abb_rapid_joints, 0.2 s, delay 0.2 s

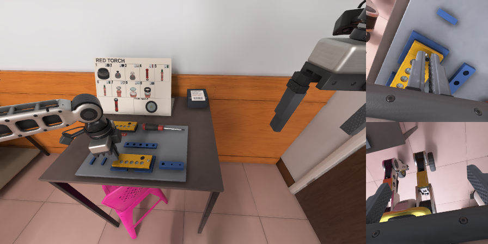R joints 129 57 -92 123 -55 103 -110, 301 -205 313, 0 0 -100, 0 -100 0, 110. L joints 80 64 -92 116 82 -82 159, 386 268 58, 0 0 -100, 96 29 0, 7. Torso joints 380. Base. Camera 124 5 461, 75 5 -66, 6 -100 0
T_ROB_R: MoveAbsJ [128.9,56.9,-92.2,123.1,-55.0,103.2,-110.0], vmax, fine, tool0;
T_ROB_R: g_MoveTo 110.0;
T_ROB_L: MoveAbsJ [80.2,64.2,-91.6,115.7,81.7,-82.4,159.0], vmax, fine, tool0;
T_ROB_L: g_MoveTo 7.3;
Set_torso [379.6];
Set_base [0.0,0.0,0.0];

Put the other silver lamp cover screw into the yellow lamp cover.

T_ROB_L: MoveAbsJ [79.6,64.0,-91.9,115.4,81.1,-81.8,158.9], vmax, fine, tool0;
T_ROB_L: g_MoveTo 0.0;
Set_base [-0.2,0.0,0.0];
